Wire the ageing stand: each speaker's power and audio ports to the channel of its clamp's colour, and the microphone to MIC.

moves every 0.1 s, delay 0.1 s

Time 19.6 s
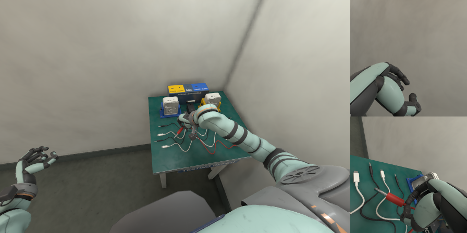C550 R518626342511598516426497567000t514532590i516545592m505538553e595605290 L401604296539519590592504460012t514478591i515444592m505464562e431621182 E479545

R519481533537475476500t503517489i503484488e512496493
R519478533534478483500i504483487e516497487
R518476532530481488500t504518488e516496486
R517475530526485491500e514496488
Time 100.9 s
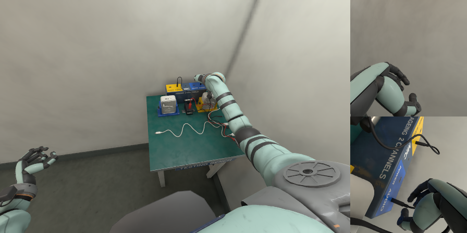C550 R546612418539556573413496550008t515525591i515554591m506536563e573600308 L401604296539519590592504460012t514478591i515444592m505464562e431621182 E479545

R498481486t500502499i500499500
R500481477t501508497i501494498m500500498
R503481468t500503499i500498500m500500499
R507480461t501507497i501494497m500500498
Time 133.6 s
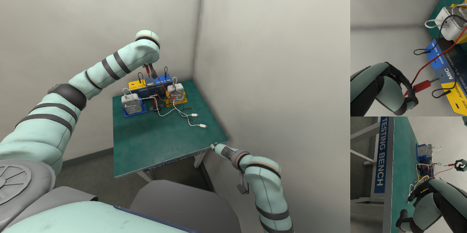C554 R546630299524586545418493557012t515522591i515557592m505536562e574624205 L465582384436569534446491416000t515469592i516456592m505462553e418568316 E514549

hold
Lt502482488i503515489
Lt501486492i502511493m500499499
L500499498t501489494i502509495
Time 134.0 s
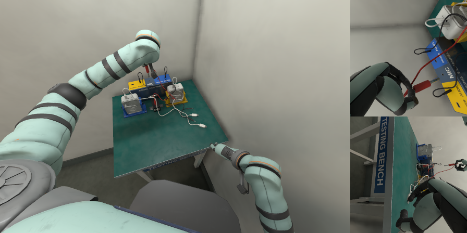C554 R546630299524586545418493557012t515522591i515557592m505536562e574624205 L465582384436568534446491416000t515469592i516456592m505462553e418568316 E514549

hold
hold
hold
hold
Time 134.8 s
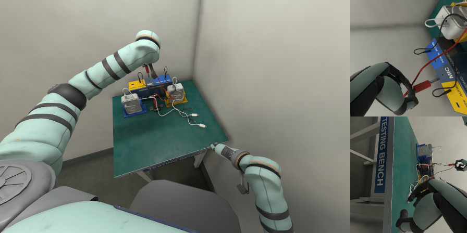C554 R546630299524586545418493557012t515522591i515557592m505536562e574624205 L465582384436568534446491416000t515469592i516456592m505461552e418568316 E514549

L494507519
L492515527501499500500t501488493i502510494m500501501
L491522530t501486492i502511493
L492526524t502484490i503513491
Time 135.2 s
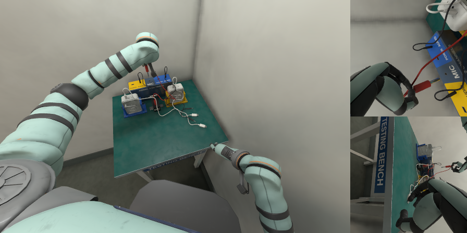C554 R546630299524586545418493557012t515522591i515557592m505536562e574624205 L462588393435568534447491416000t515469592i516456592m505462552e420568317 E514549

L494525516t502483489i503514490
L497520508t502481487i503516488
L499513503t503480486i504517487
L500506500t503481487i504516488
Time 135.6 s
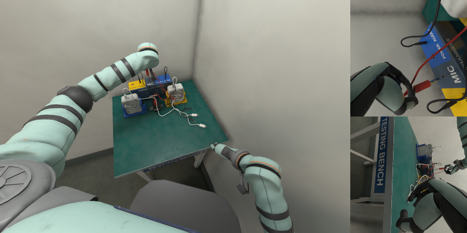C554 R546630299524586545418493557012t515522591i515557592m505536562e574624205 L460598400435568534447492416000t515469592i516456592m505462553e422571316 E514549

Lt502485491i503512492m500499499
Lt501489493i502509494
hold
hold
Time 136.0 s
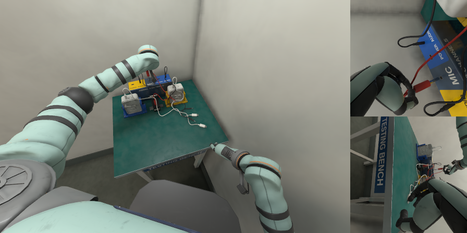C554 R546630299524586545418493557012t515522591i515557592m505536562e574624205 L460599400435568534447492416000t515469592i516456592m505462552e422571316 E514549

hold
hold
hold
hold
L500499499500501502500
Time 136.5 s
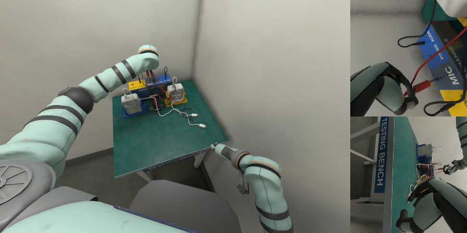C554 R546630299524586545418493557012t515522591i515557592m505536562e574624205 L460599400435568534447492416000t515469592i516456592m505461552e422571316 E514549

L501501499
L501501499500500501500
L500501499
L500503499
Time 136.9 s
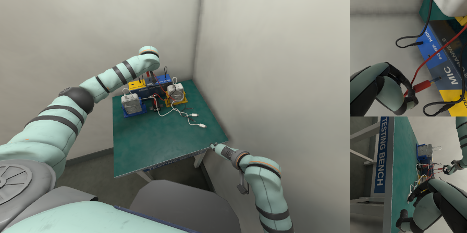C554 R546630299524586545418493557012t515522591i515557592m505536562e574624205 L460600400434567535446491416000t515469592i516456592m505461552e422572316 E514549

L500504499
L500502498
L500500498
hold
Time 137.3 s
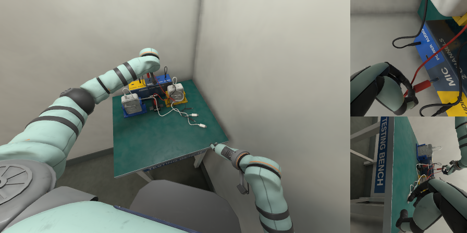C554 R546630299524586545418493557012t515522591i515557592m505536562e574624205 L460602400434567535446491416000t515469592i516456592m505461552e422573316 E514549

hold
L500502499t501488493i502510494m500501501
L500507499
L500508499i502510493
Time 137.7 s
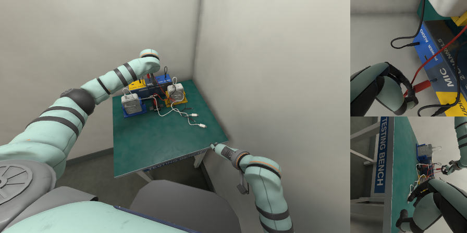C554 R546630299524586545418493557012t515522591i515557592m505536562e574624205 L460604400434567535446491416000t515469592i516456592m505462553e423573316 E514549

L500508499
L500508499t502485491i503512492
L500508499t502483489i503514490
L499508499t503482488i503516489
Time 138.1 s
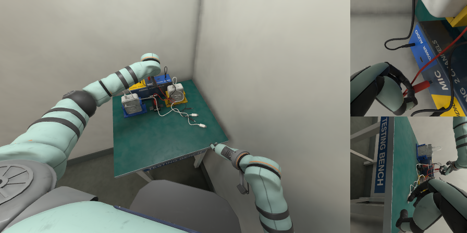C554 R546630300524586545418493557012t515522591i515557592m505536562e574624206 L460607400434567535446491416000t514469592i516456592m505462553e423574316 E514549

L499510499t504480486i504517487
L498510500t504478484i504519485
L498509499i505519484
hold
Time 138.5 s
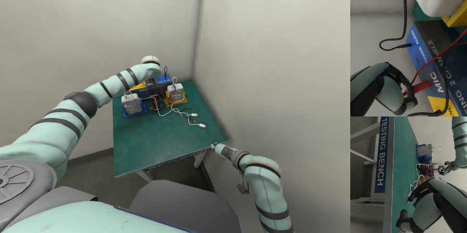C554 R546630300524586545418493557012t515522591i515557592m505536562e574624206 L460609401434567535446491416000t514469592i516456592m505462553e423576316 E514549

L499505499
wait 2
L499502499
L499499499
L499497499
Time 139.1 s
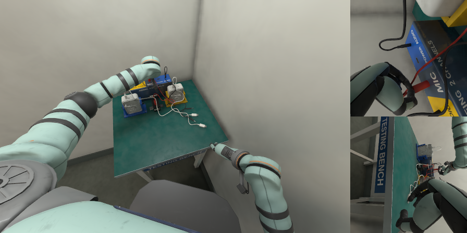C554 R546630300524586545418493557012t515522591i515557592m505536562e574624206 L460609401434567535446491416000t514469592i516456592m505462553e423576316 E514549

L499495499
L499494499
hold
hold
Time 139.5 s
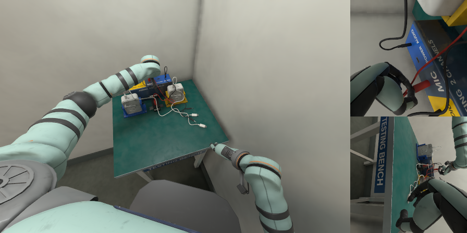C554 R546630299524586545418493557012t515522591i515557592m505536562e574624205 L460609400434567534446490416000t515468592i516456592m505462553e423575315 E514549

hold
hold
Lt503481487i504517487m500499499
Lt502486491i503513491
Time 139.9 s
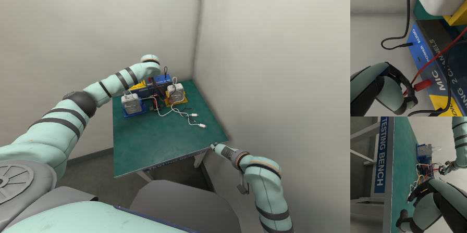C554 R546630299524586545418493557012t515522591i515557592m505536562e574624205 L460608400434567535446491416000t514468592i516456592m505462553e423575315 E514549

Lt502488493i503511493
Li502511493
hold
Lt502487492i503512492
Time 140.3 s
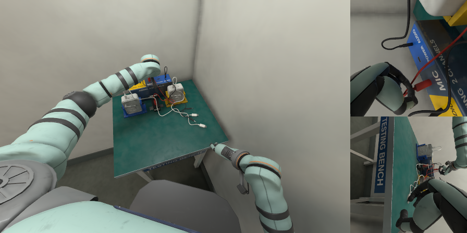C554 R546630299524586545418493557012t515522591i515557592m505536562e574624205 L460608400434567535446491416000t515468592i516456593m505462552e423575315 E514549

Lt502485490i503514490m500501501
Lt502483489i503515489
Lt502485490i503513490
Lt502483489i503515489
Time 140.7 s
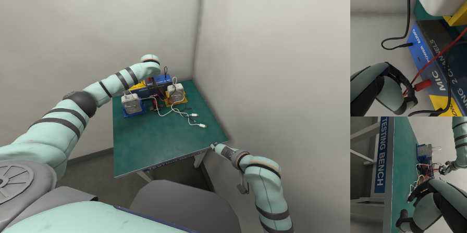C554 R546630299524586545418493557012t515522591i515557592m505536562e574624205 L460608400434567535446491416000t514468592i516456592m505462553e423575315 E514549

Lt503481487i504516487
Lt503480485i504518485
Lt504478484i505520484
Lt504478483
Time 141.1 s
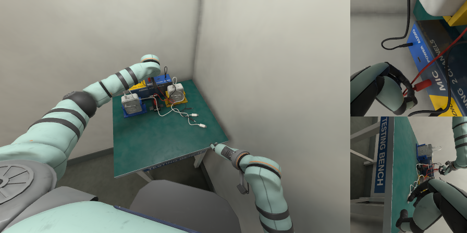C554 R546630299524586545418493557012t515522591i515557592m505536562e574624205 L460608400434567535446491416000t514468592i516456592m505463553e423575315 E514549

hold
Li505520483
hold
hold
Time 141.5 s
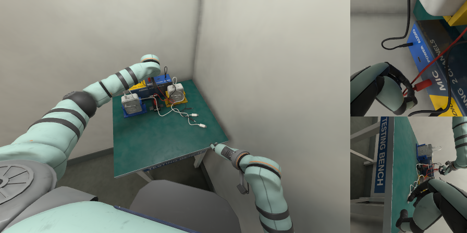C554 R546630299524586545418493557012t515522591i515557592m505536562e574624205 L460608400434567535446491416000t514468592i516456592m505463553e423575315 E514549

hold
hold
hold
hold
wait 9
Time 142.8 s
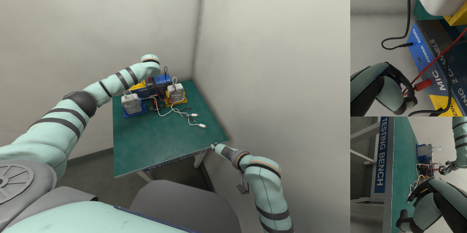C554 R546630299524586545418493557012t515522591i515557592m505536562e574624205 L460608400434567535446491416000t514468592i516456592m505463553e423575315 E514549

hold
hold
L500498499
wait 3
Lt504477483
Lt504482487i504515488m500500501
Lt501494494i501504495m500500503
Lt500505498i499493499m500501508
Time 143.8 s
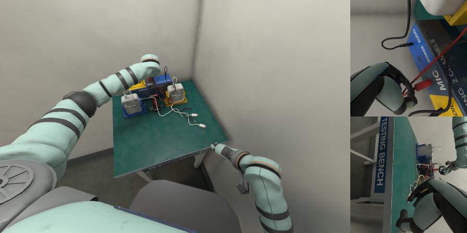C554 R546630299524586545418493557012t515522591i515557592m505536562e574624205 L460608400434567535446491416000t514468592i516456592m505463553e423575315 E514549

Lt501507499i499490500m500501505
Lt500508500i499489501
Li499495500m500500502
Lt500502500i500499500m500500503
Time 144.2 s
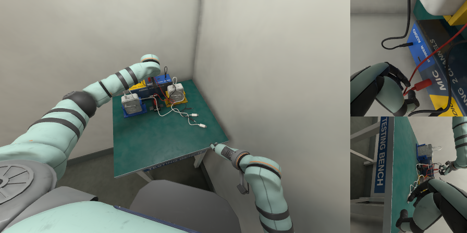C554 R546630299524586545418493557012t515522591i515557592m505536562e574624205 L460608400434567535446490416006t515474590i515447592m505464559e423575315 E514549

Lm500500503
L505496496
L511492492t500499500i500501500
L518487489t500497499i500503499
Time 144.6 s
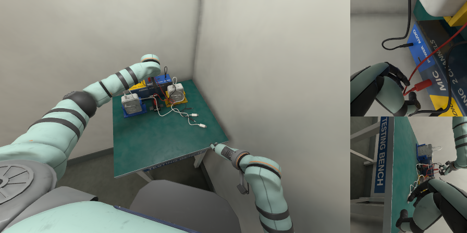C554 R546630299524586545418493557012t515522591i515557592m505536562e574624205 L461607400434567534446491416008t515476590i515446592m505464562e423575315 E514549

L525484486t500499500i500501500
L531481483t500497499i501504499
L536479480t500501501i500500501
L538478479t500498499i500503499
